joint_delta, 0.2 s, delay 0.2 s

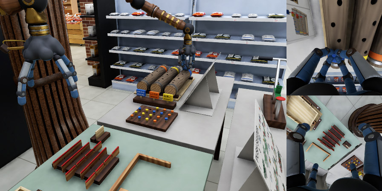R joints 91 60 -102 125 59 -97 -55, 474 -421 339, 0 0 -100, 0 100 0, 195, tips 0 -110 179, 109 0 179, 0 109 179, -109 0 179. L joints 73 60 -102 58 69 -65 40, 596 680 117, 0 0 -100, -69 -73 0, 10, tips 0 14 179, 15 0 179, 0 -15 179, -14 1 179. Torso joints 642. Base. Camera 1100 -882 621, -45 79 -41, 87 48 -2

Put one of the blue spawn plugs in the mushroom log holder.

R500500500500500500500500 L506504501514499494506504t500503499i503500500m500497500r497500500 B500500500
